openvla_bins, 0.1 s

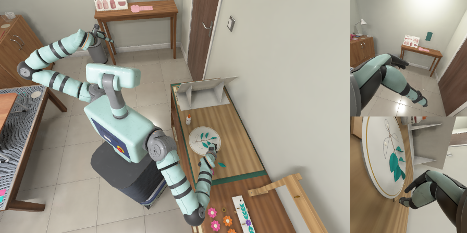R 274 222 1076, 60 28 75, -3 -93 37, 7, tips 13 26 104, 13 53 106, 5 37 62. L -386 -454 924, 60 -14 79, 67 63 -40, 81, tips 13 10 103, 18 -89 104, 3 -89 105. Base. Camera 1065, 1 -55 -83

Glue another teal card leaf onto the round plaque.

129 133 125 122 136 138 21 128 128 128 128 128 128 128 128 128 128 128 128 128 128 128 255 128 128 128 128 128 128 128 128 128 128 128 128
